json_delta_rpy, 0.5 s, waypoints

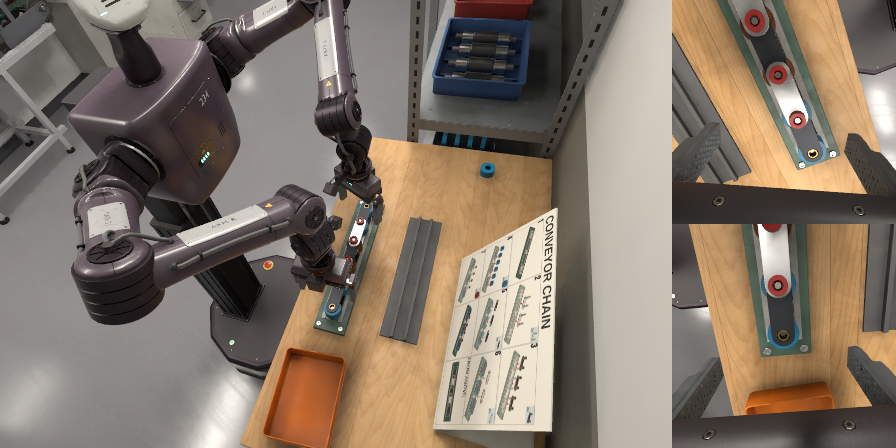R 452 -189 137, 0 0 -100, 100 0 0, 110. L 461 43 151, -1 -2 -100, -88 47 0, 110. Base. Camera 692 -545 944, -28 53 -80, 94 31 -12

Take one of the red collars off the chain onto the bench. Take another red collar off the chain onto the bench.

{"right": {"position": {"x": 0.2, "y": 0.2, "z": 0.3}}, "left": {"position": {"x": -9.9, "y": 16.1, "z": -14.4}, "rotation": {"roll": 1.2, "pitch": -0.4, "yaw": 28.0}}, "base": {"forward": 0.1, "left": 0.2, "turn_left": 0.0}}
